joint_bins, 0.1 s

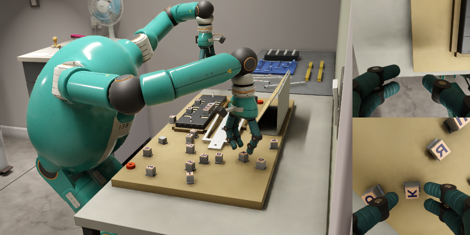R joints 110 60 -65 76 93 -98 -104, 609 -225 72, 0 1 -100, -82 58 0, 31, tips 0 -24 145, 12 23 147, -12 23 147. L joints 128 115 -78 132 -64 97 -49, 339 347 138, 1 0 -100, -10 -99 0, 27, tips 0 22 145, 12 -22 146, -12 -22 146. Torso joints 378. Base. Camera 806 -1202 539, -34 87 -36, 94 35 -6

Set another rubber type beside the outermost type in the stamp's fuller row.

126 127 127 128 127 129 128 41 128 128 128 128 128 128 128 128 128 128 128 128 128 128 128 128 55 128 128 128 128 128 128 128 128 128 128 128 128 128
